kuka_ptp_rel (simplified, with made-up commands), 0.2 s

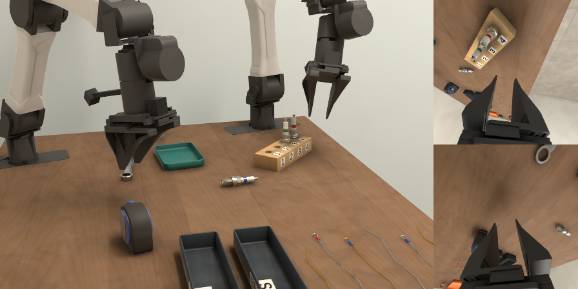R joints 28 26 79 67 91 -8, 396 -128 885, 12 5 -99, -59 81 -3, 38. L joints -8 -7 116 56 71 -30, 330 304 904, 30 -29 -91, 43 89 -14, 34. Camera 1345 -323 1234, -88 34 -32, 37 93 -3

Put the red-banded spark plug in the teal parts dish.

R: PTP_REL {A1 5.00, A2 2.59, A3 -2.44, A4 -1.64, A5 0.00, A6 -2.91}
L: PTP_REL {A1 -3.72, A2 -5.30, A3 5.59, A4 -1.48, A5 -6.08, A6 -8.51}
